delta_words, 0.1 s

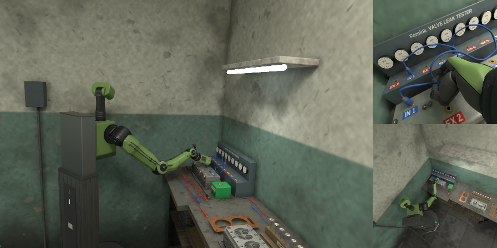R 203 616 1854, 25 62 74, 94 4 -34, 1, tips 17 36 106, 19 58 109, 7 45 62, -10 43 56. Base. Camera 1513, 1 16 99, 100 -5 0

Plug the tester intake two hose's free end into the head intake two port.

R left 1 down 6 near 3 cw 1 tipleft 2 close 1t504525483i505476481m500500500r500501499 B500500500
